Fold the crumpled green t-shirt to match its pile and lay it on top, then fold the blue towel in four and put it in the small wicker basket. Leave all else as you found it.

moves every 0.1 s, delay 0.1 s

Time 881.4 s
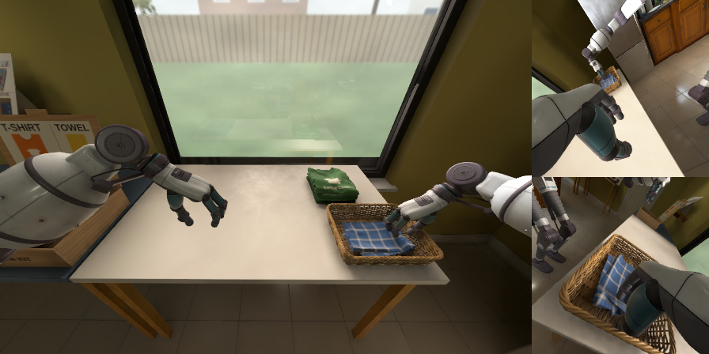C535 R627630351505600500400505502034t521531653i530585654m506586654e665556247 L456591330505600500400505499051t521478654i530406655m506407655e351581265 E500535

R505489500
R505486500500500498500t500499501
R504484500
R502482500
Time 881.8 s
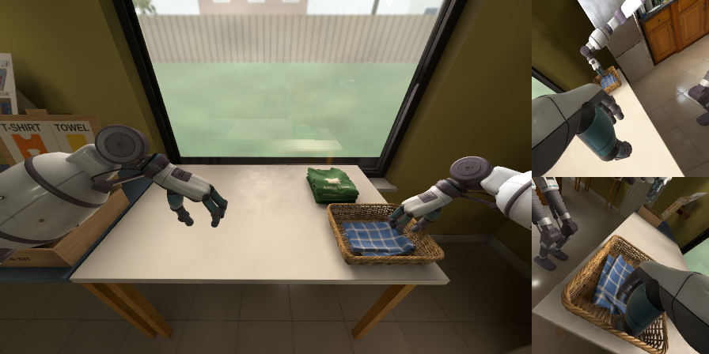C535 R629626351508600500400508502034t521531653i530585654m506585654e665555246 L456591330505600500400505499051t521478654i530406655m506407655e351581265 E500535

R500481500499499501500
R499479500
R500476500500500502500
R500473500
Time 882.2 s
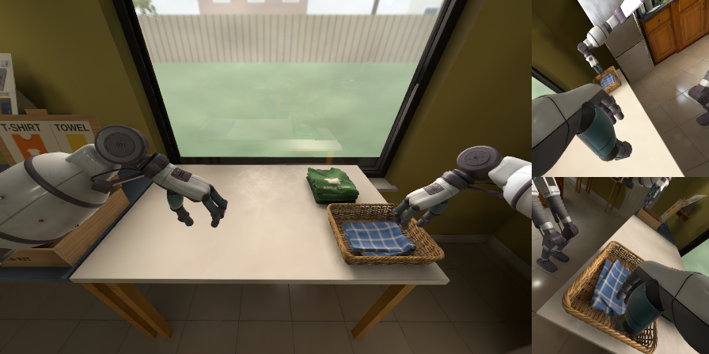C535 R629616351507600500400507501034t521530654i530585654m506585654e666553246 L456591330505600500400505499051t521478654i530406655m506407655e351581265 E500535

R499473499500500501500
R499483500500500501500
hold
R500501500
